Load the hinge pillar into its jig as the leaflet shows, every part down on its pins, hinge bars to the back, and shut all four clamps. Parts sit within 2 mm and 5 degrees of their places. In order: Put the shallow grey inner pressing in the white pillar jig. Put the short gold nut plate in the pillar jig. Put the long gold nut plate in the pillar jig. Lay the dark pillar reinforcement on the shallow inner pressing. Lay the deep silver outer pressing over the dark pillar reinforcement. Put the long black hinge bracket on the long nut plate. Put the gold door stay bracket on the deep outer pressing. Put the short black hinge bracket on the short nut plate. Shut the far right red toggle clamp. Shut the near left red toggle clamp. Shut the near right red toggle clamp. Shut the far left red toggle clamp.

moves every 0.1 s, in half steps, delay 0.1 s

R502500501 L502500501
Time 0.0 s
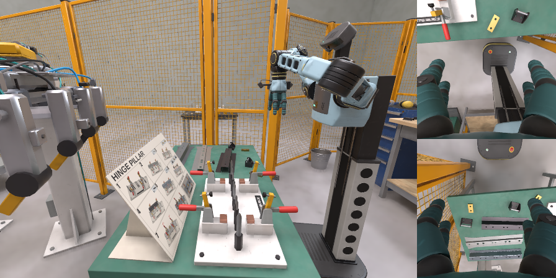C517 R601534549500600500486500401112t519434631i519566631m481566631r481434631e652458602 L578531475500600500514500599112t519566631i519434631m481434631r481566631e600498406

B501504500
B503514500
R502498496 L502498496 B505528500
L499500488 B507541500
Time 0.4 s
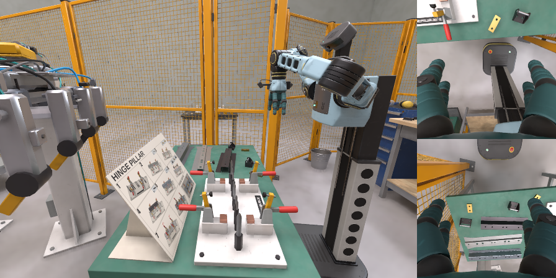C517 R599534543500600499486499401112t519434631i519566631m481566631r481434631e650458597 L576531470500600499514501599112t519566631i519434631m481434631r481566631e598498400

B508550500
B509554500
B509553500
B509547499
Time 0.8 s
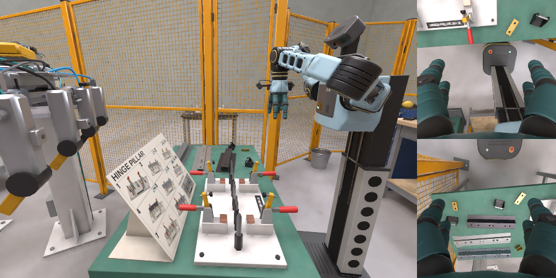C517 R592534519501600500486501401112t519434631i519566631m481566631r481434631e644458576 L568531445500600501514499599112t519566631i519434631m481434631r481566631e592498379

B507537499
B505525500
B502512501
B506507505
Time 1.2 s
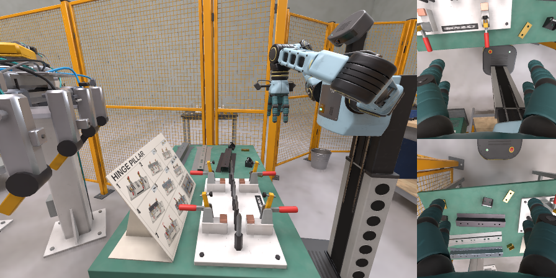C517 R589534510501600500486500401112t519434631i519566631m481566631r481434631e640458565 L565531437500600500514500599112t519566631i519434631m481434631r481566631e587497368

R505500507 B514511512
B525520521
B535529529
B543536535
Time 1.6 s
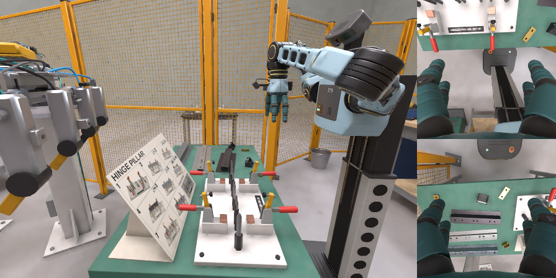C517 R578534502500600500491500400112t519434631i519566631m481566631r481434631e624458556 L558530428500600499509501600112t519566631i519434631m481434631r481566631e583498358

B547540539
B548542540
B547541540
B544538537
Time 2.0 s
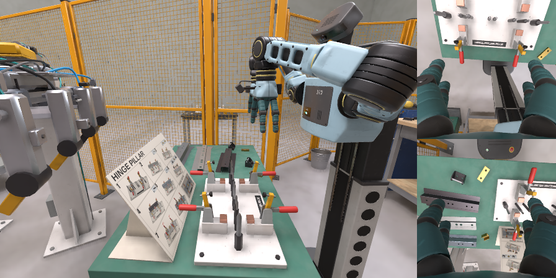C517 R551534476501600500503500400112t519434631i519566631m481566631r481434631e592458537 L540531399500600500497500600112t519566631i519434631m481434631r481566631e574498334

B539533533
B531527526
B522518518
B511509509
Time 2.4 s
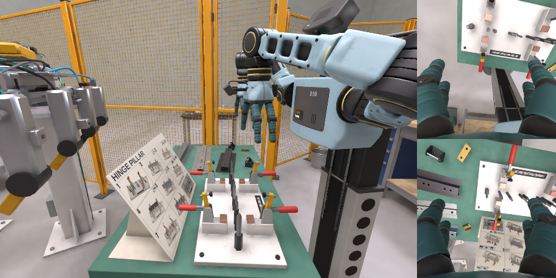C517 R535534455501600501511501401112t519434631i519566631m481566631r481434631e572458521 L530531378500600501489499599112t519566631i519434631m481434631r481566631e570498318

hold
hold
hold
hold
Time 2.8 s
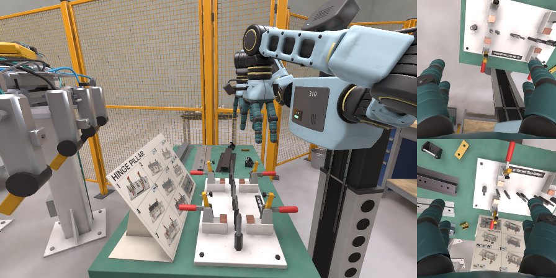C517 R536534457500600500511500401112t519434631i519566631m481566631r481434631e571458521 L532531380500600500489500599112t519566631i519434631m481434631r481566631e570497317

hold
hold
hold
hold
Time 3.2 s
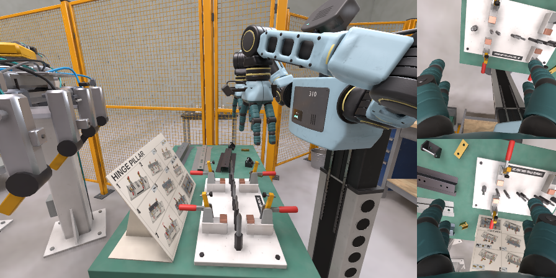C517 R535534456501600500511500401112t519434631i519566631m481566631r481434631e571458520 L531531379500600500489500599112t519566631i519434631m481434631r481566631e570498317

hold
hold
hold
hold
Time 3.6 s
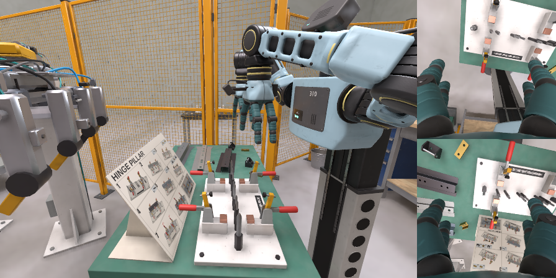C517 R535534456500600500511500401112t519434631i519566631m481566631r481434631e571458520 L531531379500600500489500599112t519566631i519434631m481434631r481566631e570498317

hold
hold
R497496505499500502500
R484490514498502504500
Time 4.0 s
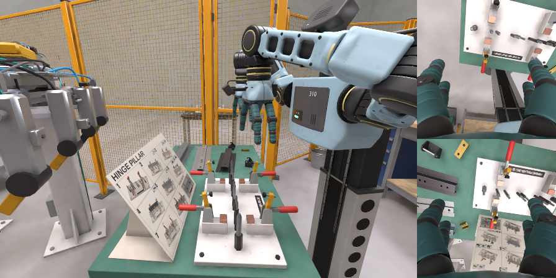C517 R535534456500600500511500401112t519434631i519566631m481566631r481434631e571458520 L531531379500600500489500599112t519566631i519434631m481434631r481566631e570498317

R467480530496502509500e518502518
R449468548494502513500e531504527
R434456570491504518500e545508536
R422446593491504522500e554514545
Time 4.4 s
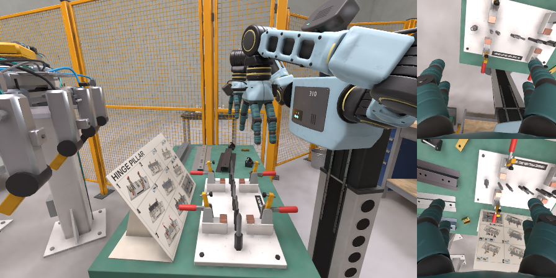C517 R528530462495600497510497401112t519434631i519566631m481566631r481434631e575459525 L531531379500600500489500599112t519566631i519434631m481434631r481566631e570498317

R415438616489506526500e562522556
R415434643487504529500e567530563
R419436670488504532500e573542568
R430444693488502532500e574556571
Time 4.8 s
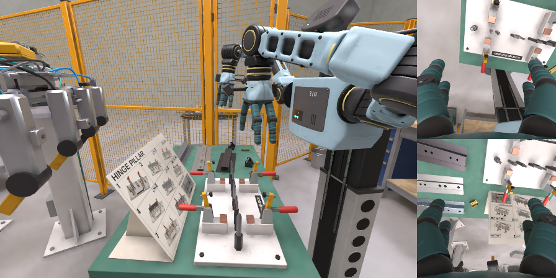C517 R513520482481597489509491401112t519434631i519566631m481566631r481434631e585464535 L531531379500600500489500599112t519566631i519434631m481434631r481566631e570498317

R444464709489500530500e571570572
R459490716491496527500e563584570
R471522714493490523500e552596566
R482558701495482520500e536608563
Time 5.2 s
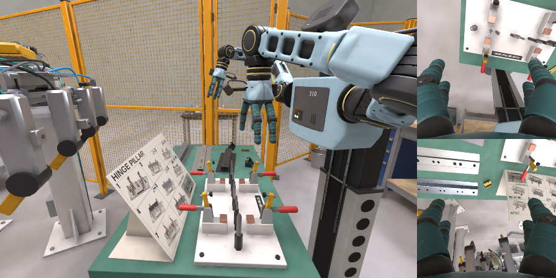C517 R505516515466592481513484402112t519434631i519566631m481566631r481434631e596477547 L531531379500600500489500599112t519566631i519434631m481434631r481566631e570498317

R488594680496474516500e519616556
R490626649499466511500e500620549
R486652612504458506500e478616538
R480666575508448502500e459612529
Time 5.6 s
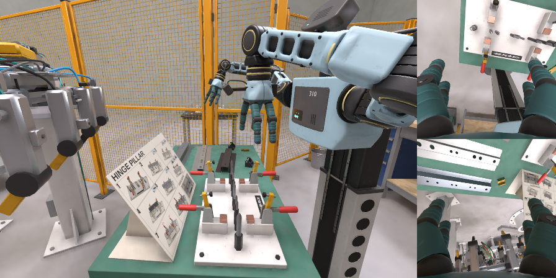C517 R502533542463588471530482406112t519434631i519566631m481566631r481434631e598496555 L531531380500600500489500599112t519566631i519434631m481434631r481566631e570498317

R475670541513438500500e441604520
R472666515519430498500e428588511
R469652495523426498500e419570502
R469636487529422496500
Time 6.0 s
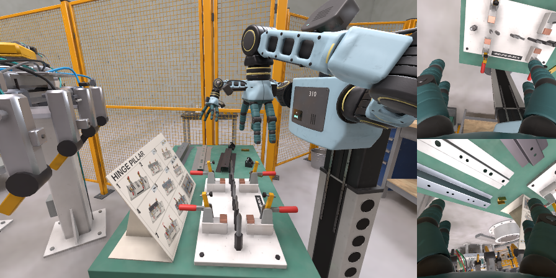C517 R497562547477591466565489425112t519434631i519566631m481566631r481434631e588510558 L531531380500600500489500599112t519566631i519434631m481434631r481566631e570498317

R470614485533422496500e417542487
R471594490535422497500e419534484
R474570498536426496500e423506479 Le500496500
R476550508538432496500e430492478 Le500500500
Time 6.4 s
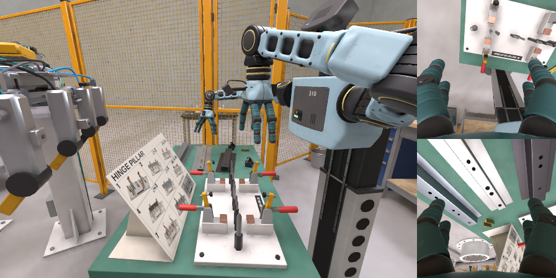C517 R493578545491596475590497457112t519434631i519566631m481566631r481434631e576516555 L531531379500600500489500599112t519566631i519434631m481434631r481566631e570497317

R475530519538438496500e437478478 Le499502502
R479514528538444496500e446476478
R484502532533454496500e456476480
R487496529527464496500e466478483
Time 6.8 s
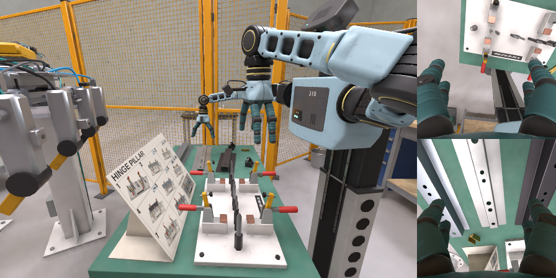C517 R490581549498599490599501483112t519434631i519566631m481566631r481434631e567513552 L531531379500600500489500599112t519566631i519434631m481434631r481566631e570497317

R493492523521474497500
R495492515514482498500
hold
hold
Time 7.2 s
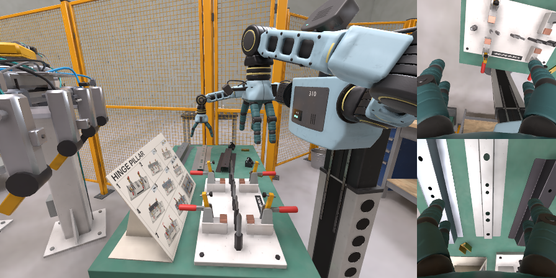C517 R488580553500600499600500496112t519434631i519566631m481566631r481434631e564511551 L531531379500600500489500599112t519566631i519434631m481434631r481566631e570497317

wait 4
R504498497
R506496496
hold
hold
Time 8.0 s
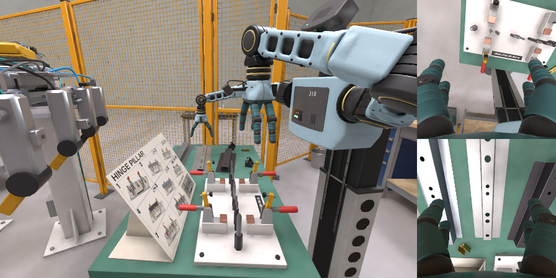C517 R488580553500600500600500496112t519434631i519566631m481566631r481434631e564511551 L531531379500600500489500599112t519566631i519434631m481434631r481566631e570497317

hold
hold
R501506498t500511500i500489500m500490500r500510500 L509486496t500489500i500511500m500511500r500489500
R503514499t500512500i500488500m500488500r500512500 L522472491t500488500i500512500m500512500r500488500
R503522499t500511500i500489500m500489500r500511500 L550458480500502500500t500489500i500511500m500511500r500489500
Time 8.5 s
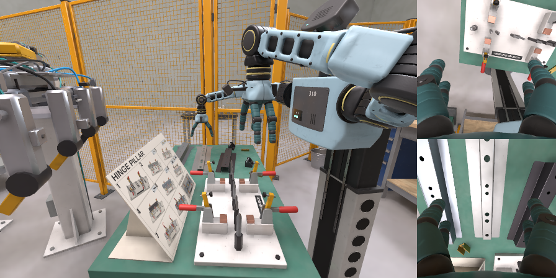C517 R488580553500600500600500496105t519440632i519561632m481561632r481439632e564511551 L531530379500600500489500599105t519560632i519439632m481439632r481561632e571497317

R503526499t500511499i500490499m500490499r500510499 L580454471t500489500i500511500m500511500r500489500
R503536499t500511500i500489500m500489500r500511500 L606460462500504500500t500489500i500511500m500511500r500489500
R503546499t500511500i500489500m500489500r500511500 L625468455500506500500t500489500i500511500m500511500r500489500
R503554499t500512500i500488500m500488500r500512500 L629480453t500489500i500511500m500511500r500489500
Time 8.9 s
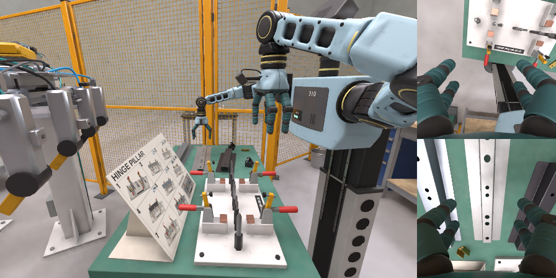C517 R488585553500600499600500496077t519454631i519548631m481548631r481452631e563512550 L543523375499600500490500600077t519546631i519452632m481452632r481548631e580497312

R503558499t500512500i500489500m500489500r500511500 L621490455499506497500t500489500i500511500m500511500r500489500
R503558499502500501500t500505500i500490500m500489500r500511500 L598496464t500489500i500511500m500511500r500489500
R503560499t500504500i500495500m500495500r500505500 L572500473t500495500i500511500m500511500r500489500
R501558498t500501500i500499500m500499500r500501500 L544500484t500495500i500505500m500505500r500495500
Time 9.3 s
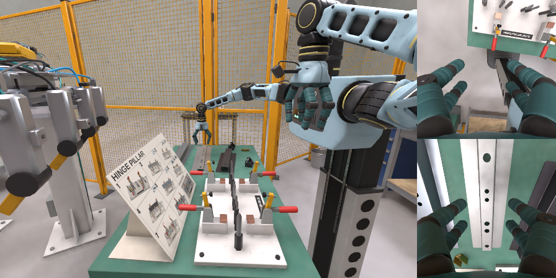C517 R489594553500600500600500496054t519465631i519536631m481536631r481464631e561515549 L561521369499600500493500600052t519533631i519464632m481464632r481536632e593500306

R501556498t500509498i500490498m500490498r500510498 Lt500496500i500505500m500505500r500495500
R503546499t500501500i500499500m500499500r500501500 L511500496t500491498i500512497m500512497r500488497
R503536499t500508499i500487498m500487498r500513498 Lt500498499i500502499m500502499r500498499
R503528499t500497501i500502501m500502501r500498501 Lt500501500i500501500m500501500r500499500
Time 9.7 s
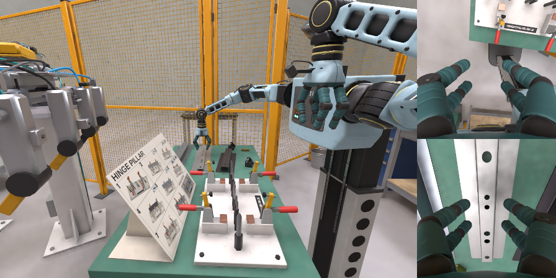C517 R489603553500600500600500496045t519470631i519531631m481531631r481469631e558517547 L565522368500600500493500600036t519526631i519474631m481474631r481526631e595501306

R502522501m500503500r500497500 Li500497501m500497501r500503501
R503514499500500500500
Ri500503500m500503500r500497500
hold
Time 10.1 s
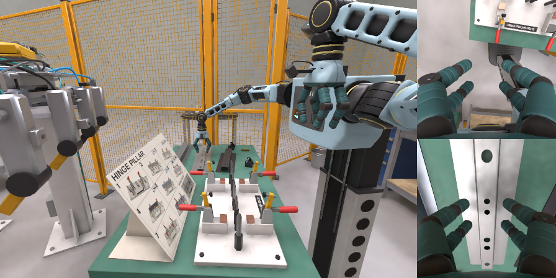C517 R489607553500600500600500496048t519468631i519532632m481532631r481468631e557518547 L565522367500600500493500600040t519529631i519472631m481472631r481528631e595501306

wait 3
L504500497
L505498498
hold
hold
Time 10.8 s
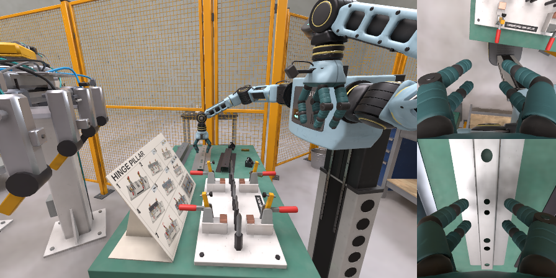C517 R489607553500600500600500496048t519468631i519532631m481532631r481468631e557518547 L565521367500600500493500600041t519529631i519472631m481472631r481528631e595501306

hold
hold
R504512502
R504526502
R504536502
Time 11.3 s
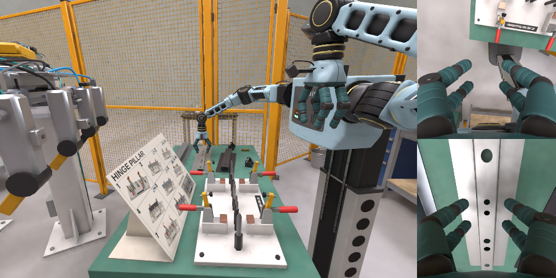C517 R489609553500600500600500496048t519468631i519532631m481532631r481468631e557519546 L565521367500600500493500600041t519529631i519472631m481472631r481528631e595501306

R504536500e481510488
R504530500
R503522499
R503514499
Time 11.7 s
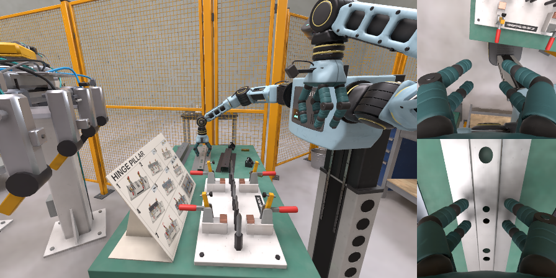C517 R489614553500600500600500496048t519468631i519532631m481532631r481468631e555520545 L565521367500600500493500600041t519529631i519472631m481472631r481528631e595501306

hold
hold
Rt500506500i500494500m500494500r500506500
Rt500512500i500488500m500488500r500512500
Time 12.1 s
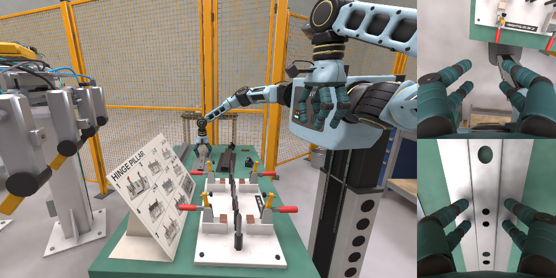C517 R489615553500600500600500496047t519469631i519532631m481532631r481468631e554521544 L565521367500600500493500600041t519529631i519472631m481472631r481528631e595501306

Rt500512500i500488500m500488500r500512500
Rt500505500i500494500m500495500r500505500
Rt500512496i500483494m500482494r500518494 L503500499
Rt500524489i500465482m500465482r500536482 L503500499
Rt500532482i500455470m500454470r500546470
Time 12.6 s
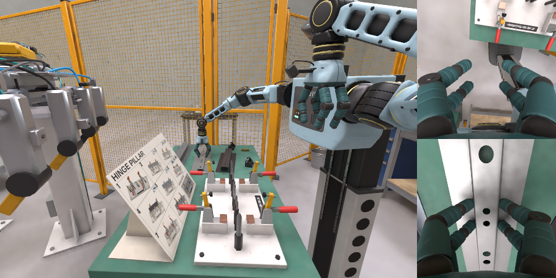C517 R489615553500600500600500496030t519477631i519523631m481523631r481477631e554521544 L565521367500600500493500600041t519529631i519472631m481472631r481528631e595501306

Ri500456471
R503496499m500456471r500544471
R503482499t500530484i500457472
R504462496
R504430487
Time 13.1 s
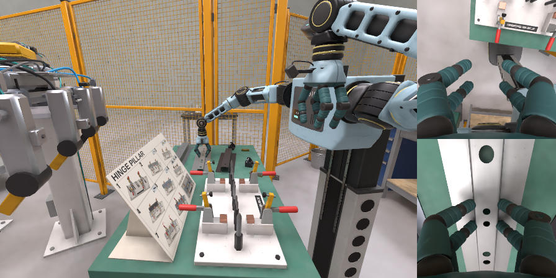C517 R489614553501600500600499496027t519478630i519522630m481522631r481478630e555520545 L565521368500600500493500600041t519529631i519472631m481472631r481528631e595501306

R509402473
R513380453
R517372435
R519374418
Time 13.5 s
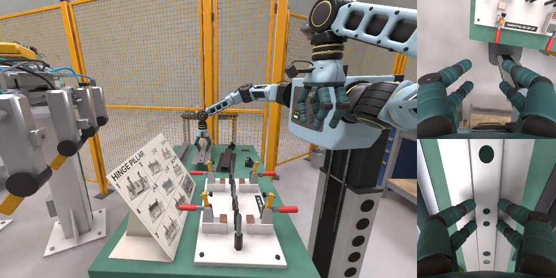C517 R490598547500600500600500496027t519478630i519522630m481522631r481478630e562515550 L565521368500600500493500600041t519529631i519472631m481472631r481528631e595501306

R522382406
R526394394
R529404385
R530414378
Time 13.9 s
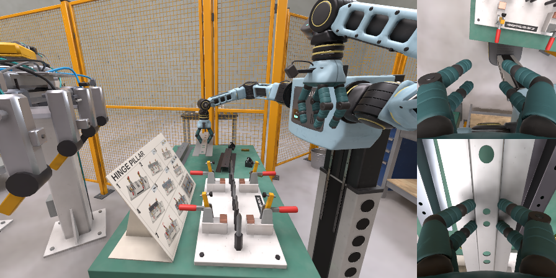C517 R494580530500600501600500496027t519479630i519522630m481522631r481478630e567512552 L565521368500600500493500600041t519529631i519472631m481472631r481528631e595501306

R532420373498502499500e487474491
R532428369
R534436365
R535444363
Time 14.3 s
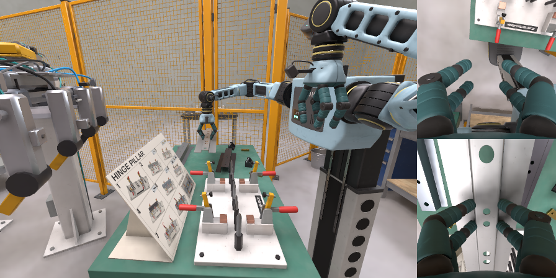C517 R498571512500600500600500495027t519479630i519522630m481522631r481478630e564508551 L565521367500600500493500600041t519529631i519472631m481472631r481528631e595501306

R536450361
R537454360
R537460360
R538464358
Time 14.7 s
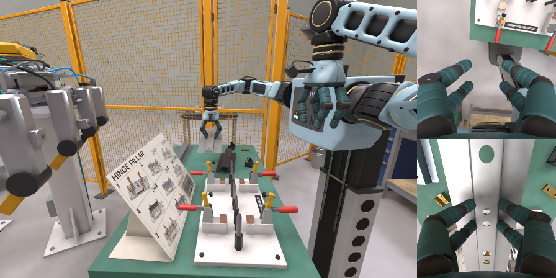C517 R504565491500600501600500495027t519479630i519522630m481522631r481478630e557504545 L565521367500600500493500600041t519529631i519472631m481472631r481528631e595501306

R539470356e430462434
R537474355t500529485m500456470e429462424
R537478355e429462415
R537484355e430470407
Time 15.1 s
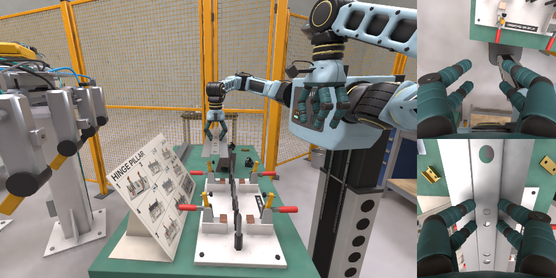C517 R509561465500600501600500495027t519479630i519522630m481522630r481478630e546498534 L565521367500600500493500600041t519529631i519472631m481472631r481528631e595501306

R539490356e435472398
R539496356
R539502356
R538512358498502499500
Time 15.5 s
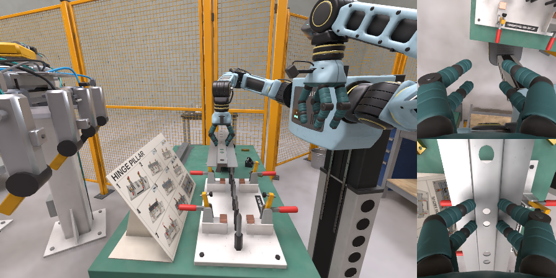C517 R514561446500600501600500495027t519479630i519522630m481522630r481478630e536494518 L565522367500600500493500600041t519529631i519472631m481472631r481528631e595501306

R537524360
R537540364
R535554372497500501500
R530568392
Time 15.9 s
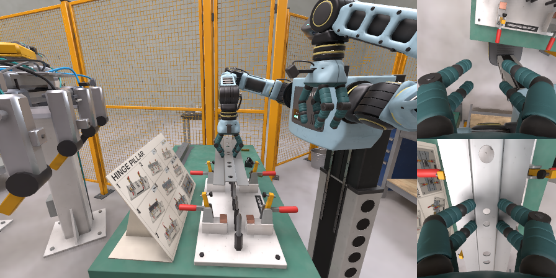C517 R519567424500600501600500494027t519479630i519522630m481522630r481478630e529496498 L565522367500600500493500600041t519529631i519472631m481472631r481528631e595501306

R525576414
R519570445
R513556469
R507532486
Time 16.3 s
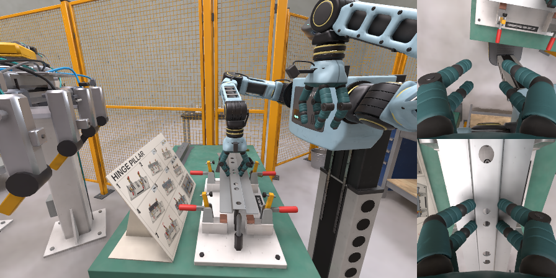C517 R522579413500600501600500494027t519478630i519522630m481522630r481478630e527502486 L565522367500600500493500600041t519529631i519472631m481472631r481528631e595501306

R504514496
hold
hold
hold
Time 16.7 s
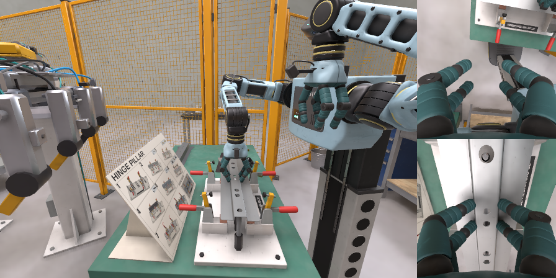C517 R522582412500600500600500494027t519478630i519522630m481522630r481478630e527503485 L565522367500600500493500600041t519529631i519472631m481472631r481528631e595501306

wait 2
R503494504
R502494505
Rt500529486i500456471
R502494505
hold
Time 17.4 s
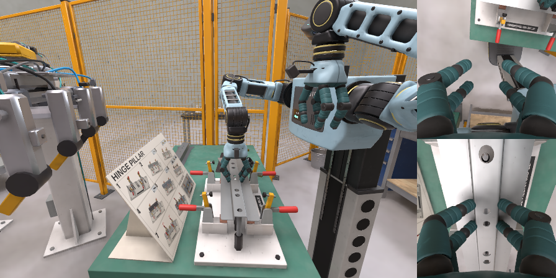C517 R522582413500600500600500494027t519478630i519522630m481522630r481478630e527503485 L565522367500600500493500600041t519529631i519472631m481472631r481528631e595501306

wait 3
R502498501498500499500
R502504501
R502508501
R501508503
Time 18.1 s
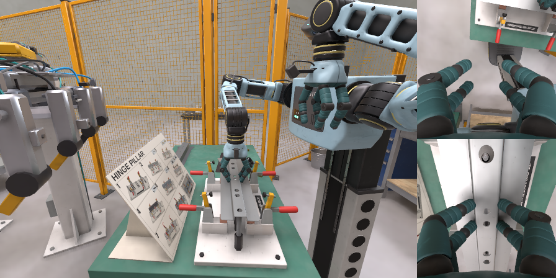C517 R522583412501600500600499494027t519478630i519522630m481522630r481478630e527504485 L565522367500600500493500600041t519529631i519472631m481472631r481528631e595501306

R501508503
R501508503
R504508502
R504508502
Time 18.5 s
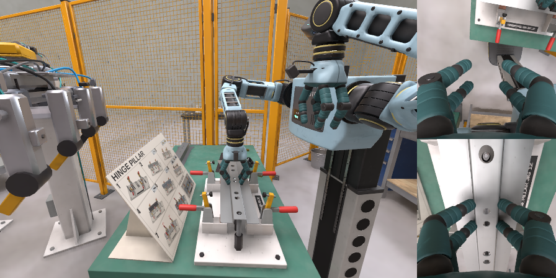C517 R522585412501600500600499494027t519478630i519522630m481522630r481478630e527505485 L565522367500600500493500600041t519529631i519472631m481472631r481528631e595501306

R504510502
R503510504
R503510504
R503508504
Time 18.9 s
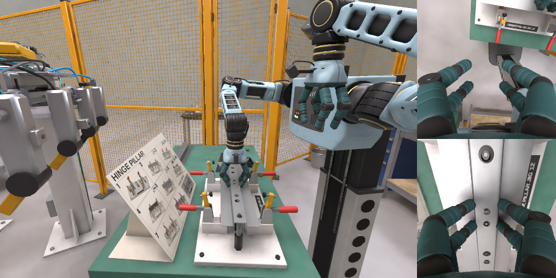C517 R522588412501600500600499494027t519478630i519522630m481522630r481478630e527507485 L565522367500600500493500600041t519529631i519472631m481472631r481528631e595501306

R502508501
R502508501
R502510501e500504496
R503510504e500502496
